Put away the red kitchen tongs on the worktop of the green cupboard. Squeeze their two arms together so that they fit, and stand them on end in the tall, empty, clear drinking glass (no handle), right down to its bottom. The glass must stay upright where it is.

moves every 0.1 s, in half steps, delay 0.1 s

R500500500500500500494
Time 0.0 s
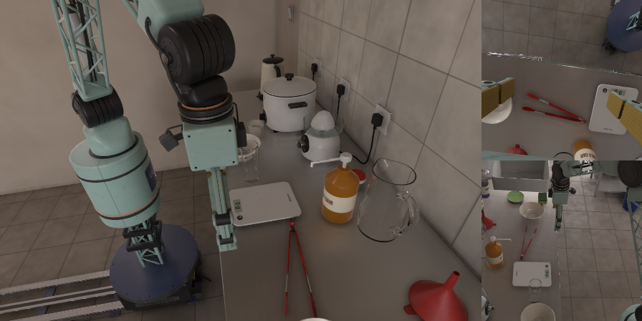C535 R479604357500600500485500599176e412456431

R507500503500506500500
R519498508500516500482
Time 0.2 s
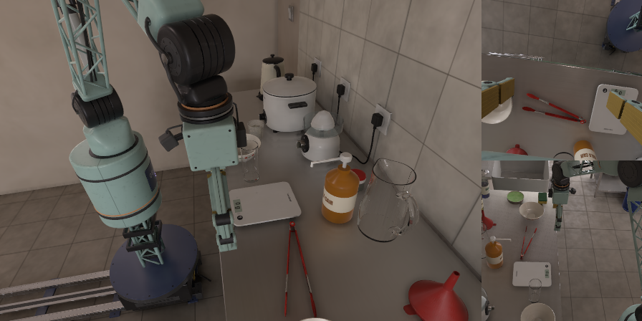C535 R479604357500600500486500599175e412456431

R535498512499528498500
R548500518501540497483
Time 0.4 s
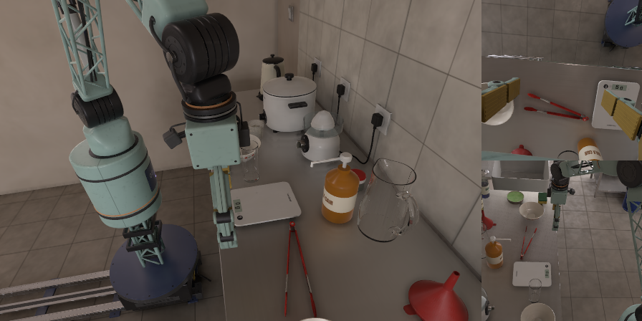C535 R481604358500600500493500600158e413456431

R560504522501550497500
R568508524501556497479
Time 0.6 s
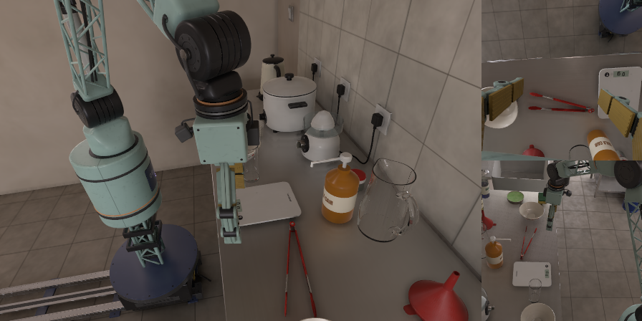C535 R487604360501600500510500600144e415457431

R571510525498558497500
R569516526498560497479
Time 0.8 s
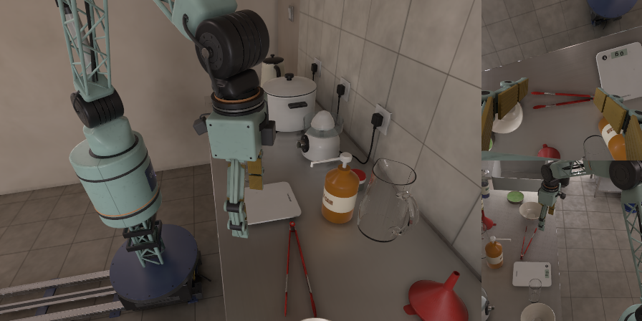C535 R494605363501600500531500595129e419458432

R569520526499560494500
R567526525499560494480
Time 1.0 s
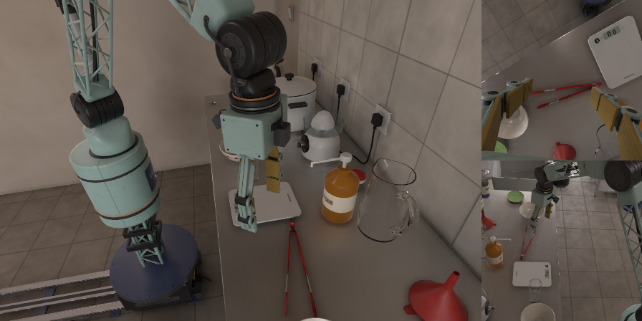C535 R502606365501600498552501586114e423460433

R560530522497560495500
R559534521497560495500
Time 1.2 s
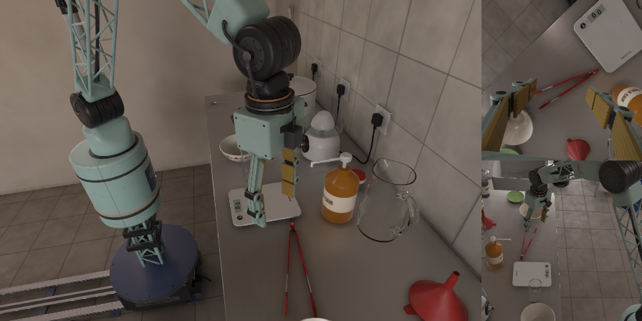C535 R508609368502600497570501572100e428462434

R554536519498558497500
R548540518498558497500
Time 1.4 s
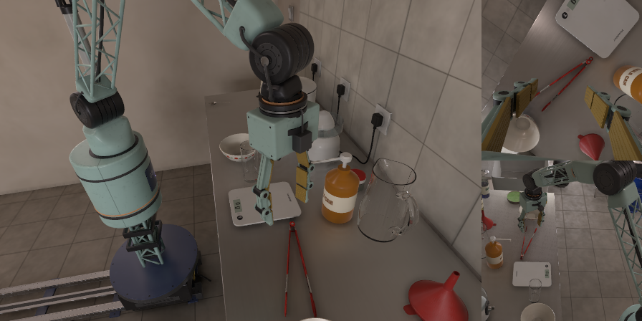C535 R515613370502600495584501555100e432464434

R542544515498560497500
R535546512495560496500
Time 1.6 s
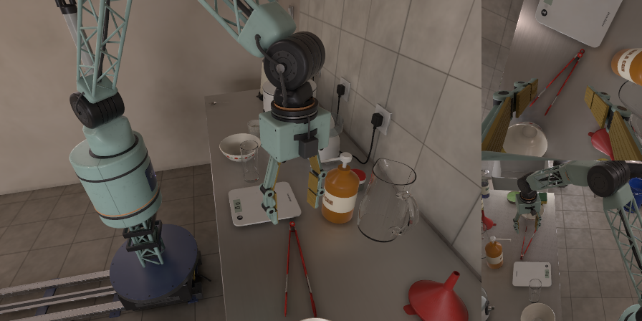C535 R520617372501600494594501535100e437467434

R527544507496554498500
R519540508496548498500
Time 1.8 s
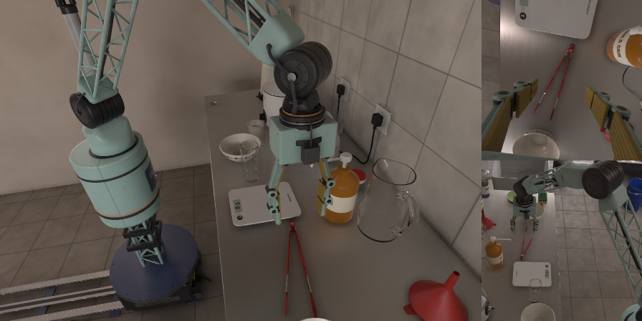C535 R523622373500600493599501513100e441470434

R513538502498534497500
R505536501499516498500
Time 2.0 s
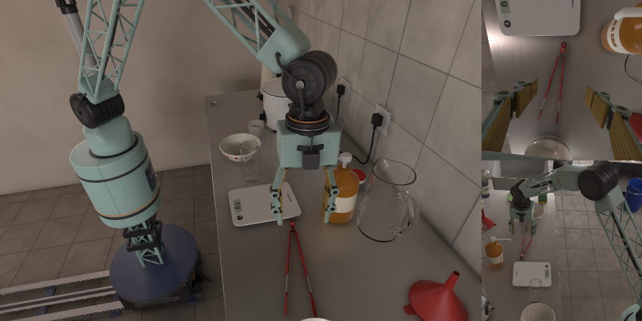C535 R525627374499600492600501497100e445473434

R502528499
hold
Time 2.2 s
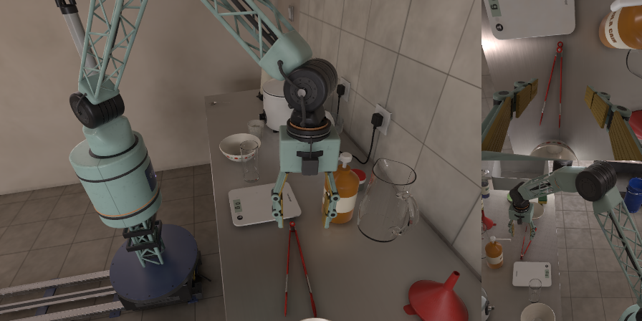C535 R525630374499600492600501492100e447475433

hold
hold
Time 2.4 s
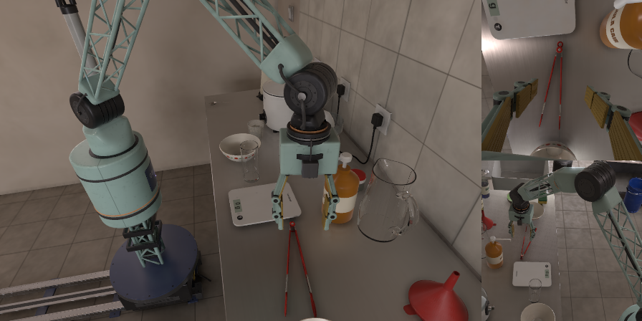C535 R525631374499600491600501493100e448476433

R500504500
R491524496
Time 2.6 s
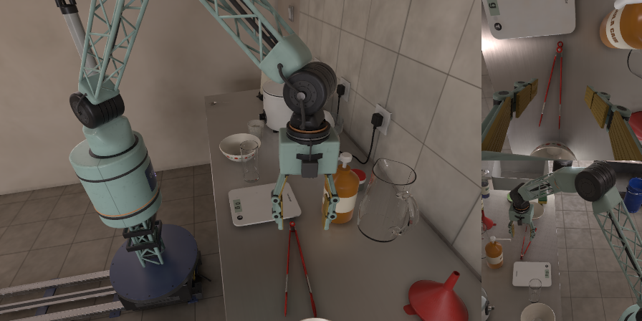C535 R525631374499600491600500493100e447476433

R483548491
R479570489
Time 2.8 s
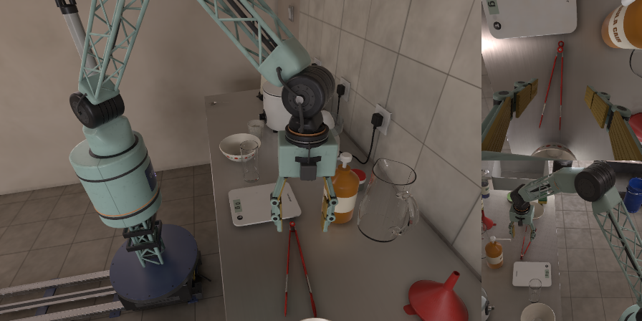C535 R524634373499600491600500493100e448476432

R480578491
R486572492
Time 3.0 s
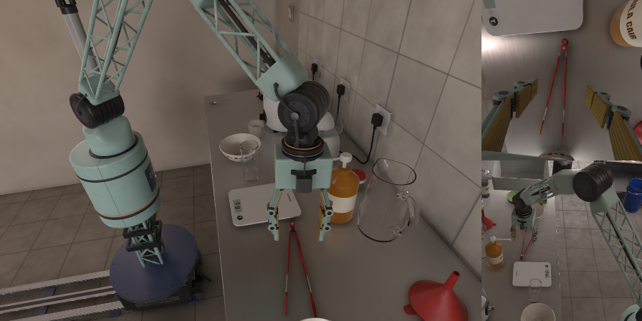C535 R522642372499600492600501493100e449479430

R491560493
R495544496
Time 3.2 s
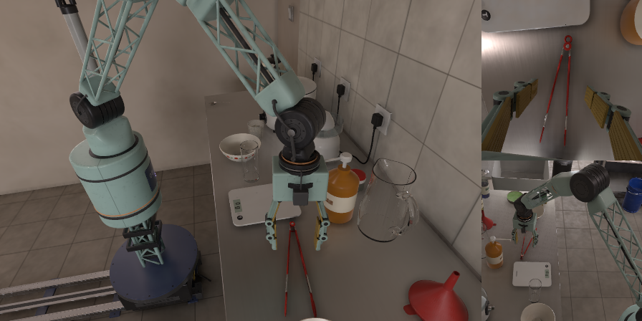C535 R521650371499600492600501493100e451482427

R498530497
R499514498
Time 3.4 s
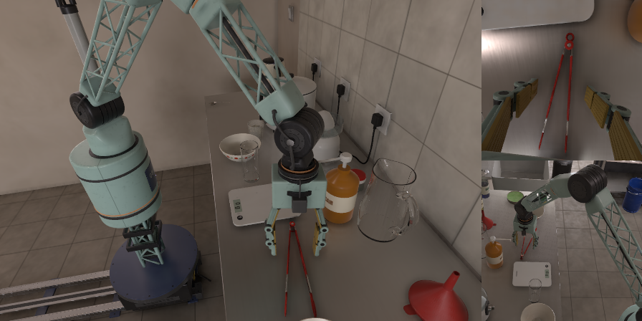C535 R520654371499600492600501493100e453485425

R500504500
hold
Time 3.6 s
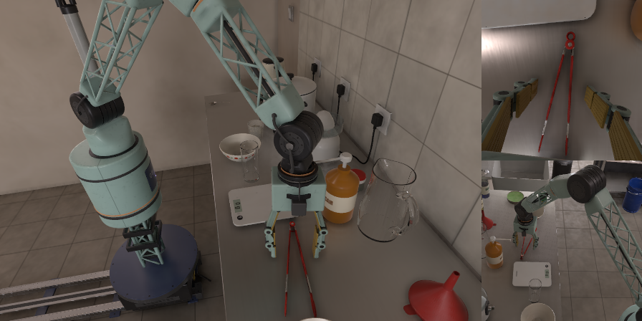C535 R520655371499600492600500493100e454486425

hold
R502500499500502500460
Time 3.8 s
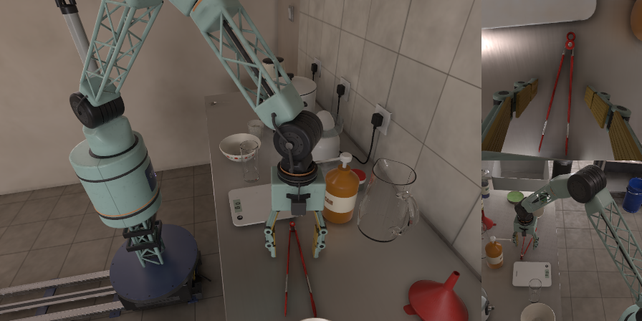C535 R520655371499600491600500493100e454486425

R500500500500502500460
R500500500500500500460
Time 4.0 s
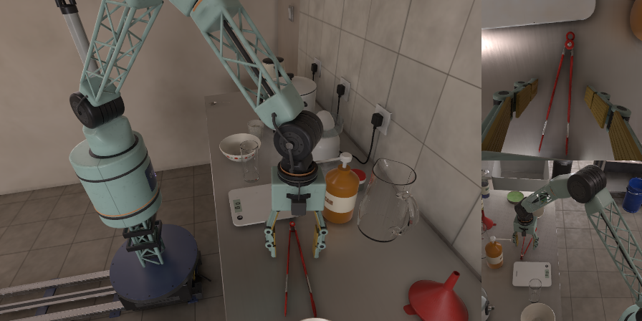C535 R520655371499600491600500492100e454486425

hold
R500500500500500500460
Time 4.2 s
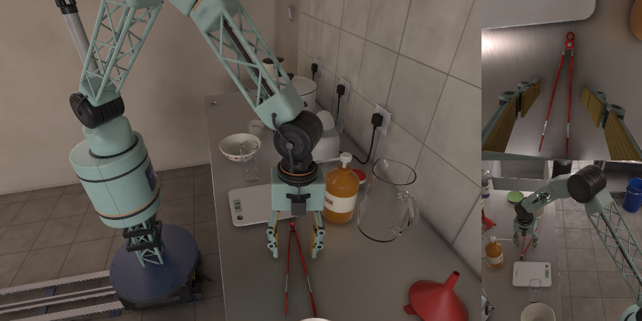C535 R520655371499600491600500492081e454486425

R500500500500500500460
R500500500500500500460
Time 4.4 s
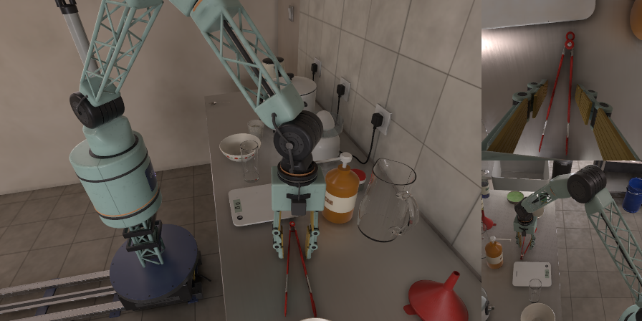C535 R520655371499600491600500492052e454486425

R500500500500500500460
R500500500500500500490
